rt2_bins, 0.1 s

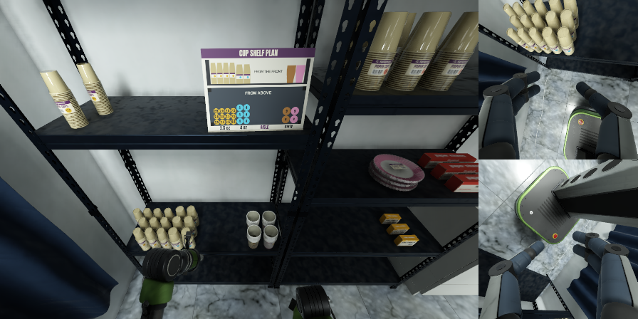R 224 -177 742, -44 29 -85, -69 50 52, 44, tips 0 -31 145, 12 30 147, -12 30 146. L 439 210 880, 47 34 -82, 11 -94 -33, 56, tips 0 37 145, 12 -36 147, -12 -36 146. Base. Head 0 38. Camera 117 -3 1597, 79 0 -62, 0 -100 0

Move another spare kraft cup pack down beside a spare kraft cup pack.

0 128 128 128 128 128 128 167 128 128 128 128 128 128 128 128 128 128 128 128 128 128 128 142 128 128 128 128 128 128 128 128 128 123 113 128 128 128
